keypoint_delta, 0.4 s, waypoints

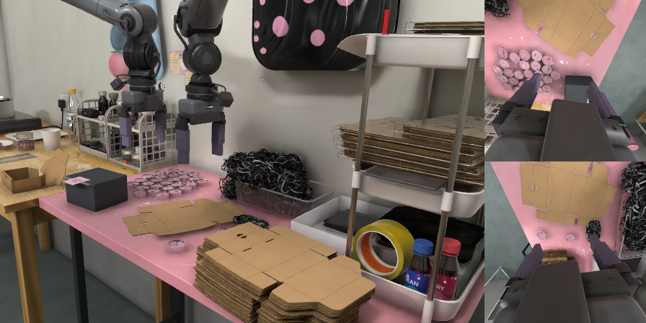R -85 230 891, 0 100 0, 65 0 76, 94. L -244 231 1027, 1 100 0, -65 0 -76, 94. Base. Camera 415, 1 27 96, 100 -3 0

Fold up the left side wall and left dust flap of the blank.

R498576499494500506499500502 L500572500 B500500500
